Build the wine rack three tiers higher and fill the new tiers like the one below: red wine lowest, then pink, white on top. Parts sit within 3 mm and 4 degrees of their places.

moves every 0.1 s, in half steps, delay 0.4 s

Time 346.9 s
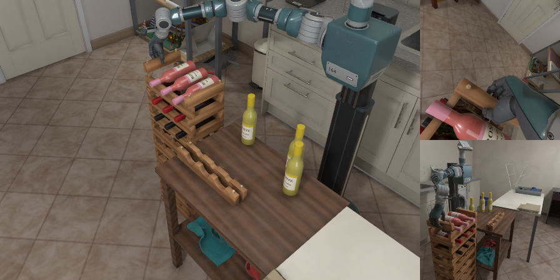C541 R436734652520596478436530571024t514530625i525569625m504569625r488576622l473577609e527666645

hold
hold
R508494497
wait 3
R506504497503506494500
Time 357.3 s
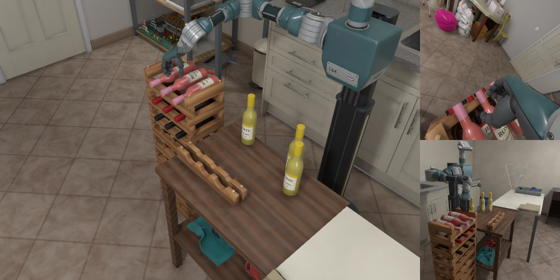C541 R458721599505600500406504533040t515519625i521574625m504574626r488575622l472577609e535667655

R552518402499468507500
R552520402497468506500
R555520405497468506500
R555522405497468506500
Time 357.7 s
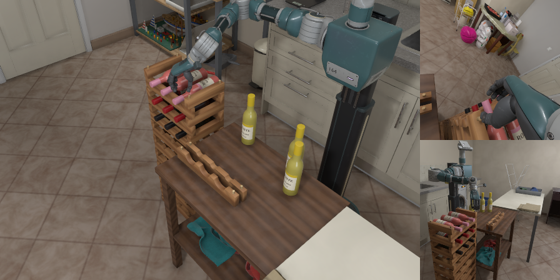C541 R468724577500600501400500509040t515519625i521574625m504574626r488575622l472577609e530666650

R556522407499468507500
R556526409499468507500
R556530409496466507500
R556538412496466507500
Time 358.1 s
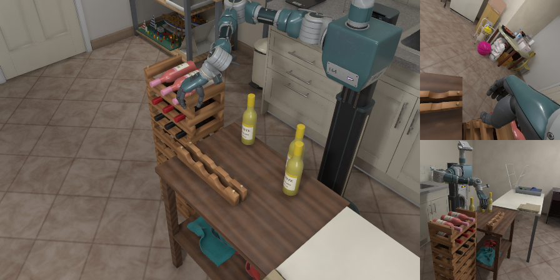C541 R479729556495600500401495485040t515519625i521574625m504574626r488575622l472577609e524667642

R555546416497468506500
R549558422496470504500
R544572431494470506500e479484422
R535580448496474504500e481478425
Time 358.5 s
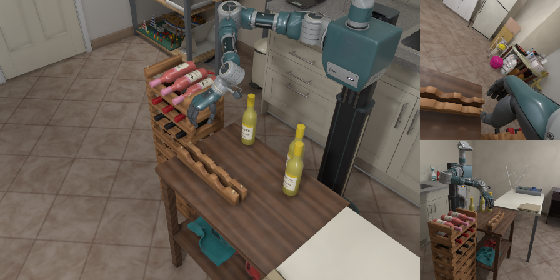C541 R490735536490599496408490462040t515519625i521574625m504574626r488575622l472577609e518670630

R523576466497480503500e491512449
R517574483499488501500e499540473
R508556494499494501500e500532486
R504534499e501522490
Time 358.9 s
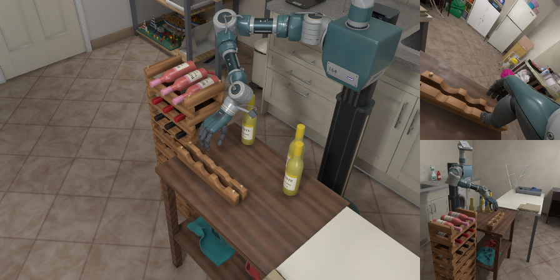C541 R499749519488599491420485442040t515519625i521574625m504574626r488575622l472577609e513672616

R503514500e501512496
R504502499499500501500e500502500
R503498500
hold
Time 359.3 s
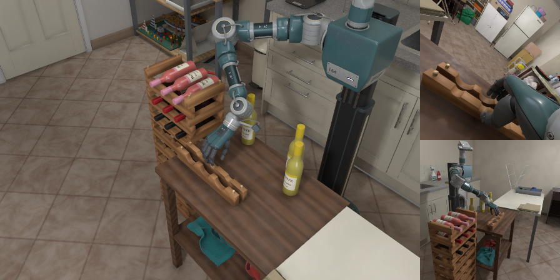C541 R502764516488599490425484436040t515519625i521574625m504574626r488575622l472577609e512677607

hold
hold
hold
hold
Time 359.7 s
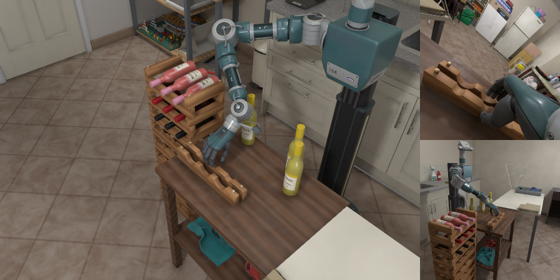C541 R502765516487599489425483436040t515519625i521574625m504574626r488575622l472577609e512678607

R499500501
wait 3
R501502499t500502500i500498500m500498500r500495500l500495500
R500504500t500507499i500496500
R500504500t500502500i500498500m500497500r500498500l500498500
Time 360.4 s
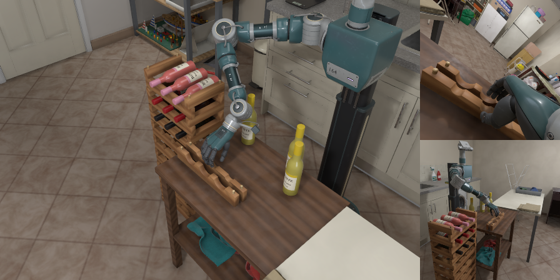C541 R502765516487599489425483436040t515519625i521574625m504574626r488575622l472577609e512678607

R500504500t500504499i500498499r500499500l500499500
Rt501512498i500493499m500495499
Rt500502500i500499500m500499500
Rt500507498i500496499m500497499
Rt499494501i500502500m500501500
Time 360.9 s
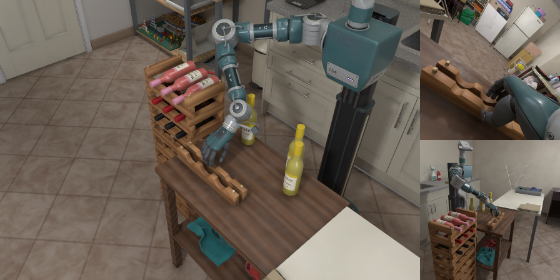C541 R501766516487599489425483436033t515524624i521571625m504572626r488571622l472572609e512678607

Ri500502501
hold
hold
R503500500
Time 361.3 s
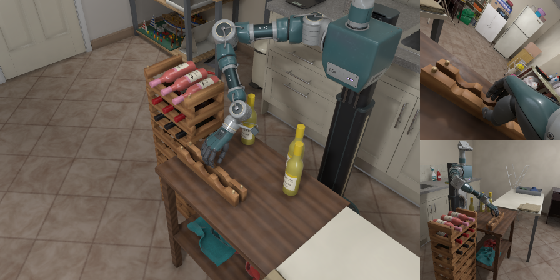C541 R501766516487599489425483436024t515529623i521568625m504569625r488570622l472572609e512679607

R504504499
R504510499
R503514500
R501524501
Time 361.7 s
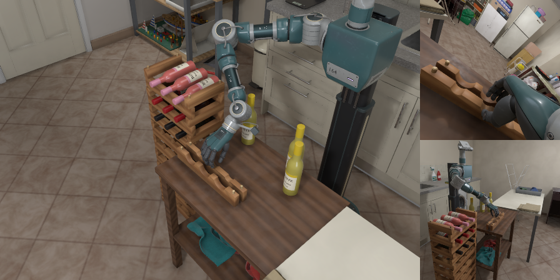C541 R501766516487599489425483436030t515525624i521570626m504569625r488570622l472572609e512679607

R501532501
R503530500
R504520499
R504512499
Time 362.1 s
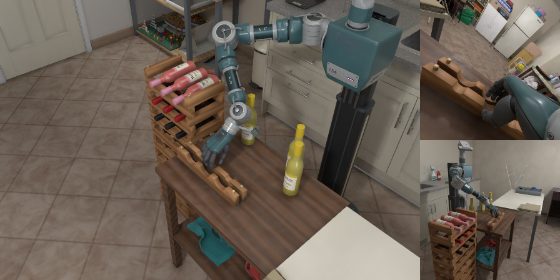C541 R501769516487599489425483436030t515525624i521570626m504569625r488570622l472572609e512680606

R503508500
hold
hold
hold
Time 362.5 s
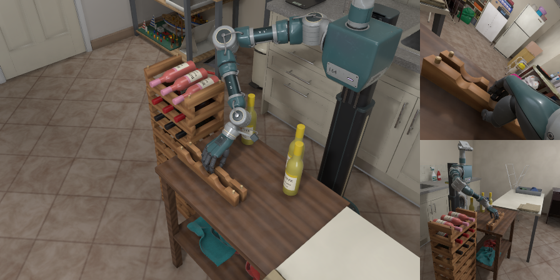C541 R501774516488599489425483436030t515525624i521570626m504569625r488570622l472572609e513684605

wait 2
Rt501508501i501495500m500495501
Rt502517497i501490498m500490497
Rt503519496i501490497
Rt503522493i500490497m501490496
Ri499490497m501491496
Rt502521493i499490497
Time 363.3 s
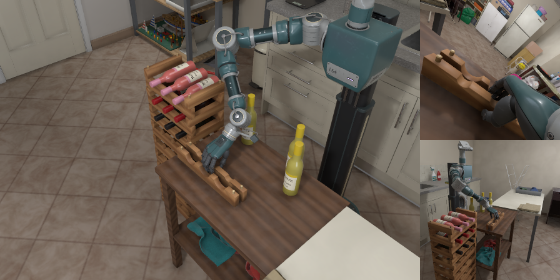C541 R501775516487599489425483436028t515526625i521569626m504569625r488570622l472572609e513685605

Rm500490496
hold
hold
R503476500e497482503
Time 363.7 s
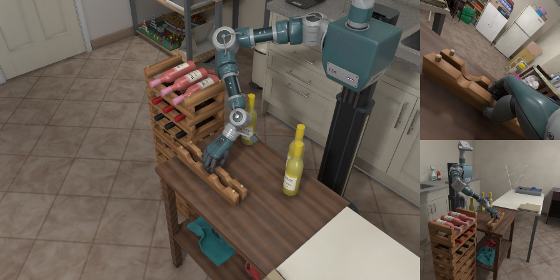C541 R501775516487599489425483436017t516533624i523565625m504564624r488570622l472572609e513685605

R501452501e496468510
R497430506e496456524
R490418516e499448538
R476412533
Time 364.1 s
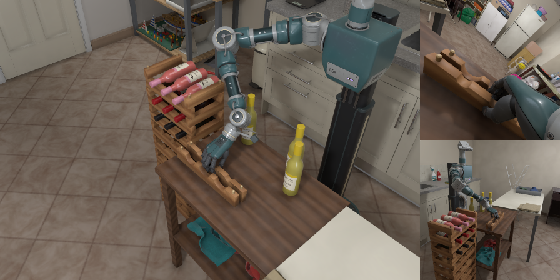C541 R501775516488599489425484436017t516533624i523565625m504564624r488570622l472572609e513685605

R465414550501500501500
R455424565
R449434574501500501500
R448446578503500503500
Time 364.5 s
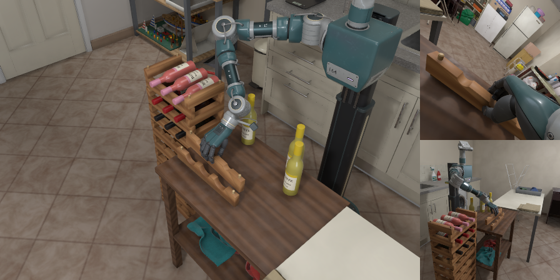C541 R499760518487599489425483436017t517532625i523565625m504564624r488570622l472572609e512676609

R446454579
R445458584500500503500
R445458586500500503500
R446458588503500503500
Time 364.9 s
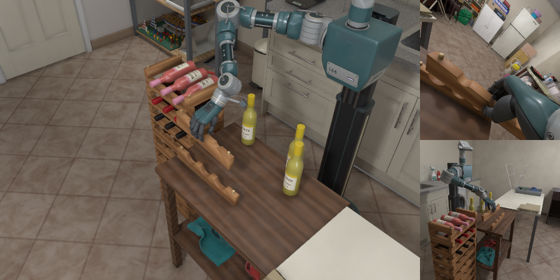C541 R489745533486599490425483436017t517532625i523565625m504564624r488570622l472572609e517667627

R449458588
R454458589
R455456591501498499500
R456456592
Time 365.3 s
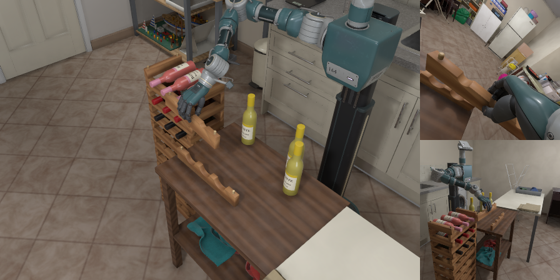C541 R476736552485598490425482436017t517532625i523565625m504564624r488570622l472572609e526666645

R459456592503498497500
R463456593503498497500
R465456595501498496500e527518518
R466460596501498496500
